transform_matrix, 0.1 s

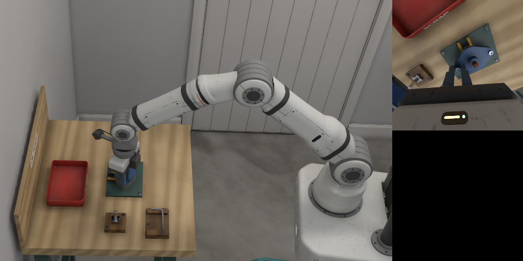R 695 42 54, -1 0 -100, -27 -96 1, 15. Camera 493 1197 1427, 1 -71 -70, -99 -10 9
matrix: 0.962 -0.274 -0.007 0.695 -0.274 -0.962 -0.005 0.042 -0.005 0.007 -1.000 0.054; gripper: 0.015

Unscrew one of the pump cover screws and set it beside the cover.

matrix: 0.754 -0.657 -0.004 0.694 -0.657 -0.754 -0.002 0.042 -0.002 0.004 -1.000 0.053
